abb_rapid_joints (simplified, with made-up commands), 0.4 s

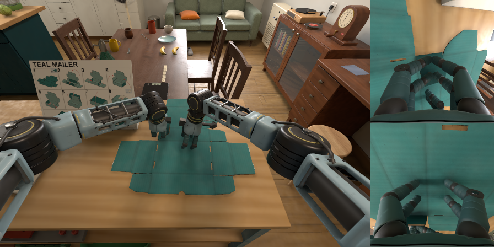R joints 70 5 -82 47 80 -74 -140, 566 -10 21, 0 19 -98, -100 -1 0, 46, tips 18 -32 131, 19 30 131, -19 32 131, -19 -32 131. L joints 76 24 -92 76 58 -69 -122, 603 106 51, 38 4 -92, 92 -4 38, 0, tips 19 5 130, 19 -8 130, -19 -4 128, -19 10 131. Torso joints 734. Base. Head 0 47. Camera 127 -2 595, 68 0 -73, 0 -100 0
T_ROB_R: MoveAbsJ [70.1,5.0,-82.0,47.3,79.7,-74.0,-139.9], v10, fine, tool0;
T_ROB_R: g_MoveTo 46.0;
T_ROB_R: Set_thumb [18.1,-32.1,131.0];
T_ROB_R: Set_index [18.6,30.1,130.9];
T_ROB_R: Set_middle [-18.6,32.2,130.7];
T_ROB_R: Set_ring [-18.6,-31.9,131.0];
T_ROB_L: MoveAbsJ [75.7,23.7,-92.4,76.2,58.4,-68.8,-122.3], v10, fine, tool0;
T_ROB_L: g_MoveTo 0.0;
T_ROB_L: Set_thumb [18.6,5.4,130.2];
T_ROB_L: Set_index [18.6,-8.0,130.3];
T_ROB_L: Set_middle [-18.6,-3.9,127.9];
T_ROB_L: Set_ring [-18.6,9.5,130.6];
Set_torso [734.4];
Set_base [0.0,0.0,0.0];
Set_head [0.1,46.9];

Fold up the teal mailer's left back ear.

T_ROB_R: MoveAbsJ [68.8,5.1,-82.1,46.6,79.6,-72.0,-140.9], v20, fine, tool0;
T_ROB_R: g_MoveTo 51.1;
T_ROB_R: Set_thumb [18.3,-29.7,130.8];
T_ROB_R: Set_index [18.6,37.5,133.1];
T_ROB_R: Set_middle [-18.6,32.5,130.6];
T_ROB_R: Set_ring [-18.6,-32.2,130.9];
T_ROB_L: MoveAbsJ [73.5,19.6,-93.4,72.0,56.5,-67.5,-121.2], v100, fine, tool0;
T_ROB_L: Set_thumb [18.6,3.4,129.2];
T_ROB_L: Set_index [18.6,-5.3,129.3];
T_ROB_L: Set_middle [-18.6,-5.2,128.8];
T_ROB_L: Set_ring [-18.6,5.5,129.5];
Set_base [0.3,0.3,0.0];
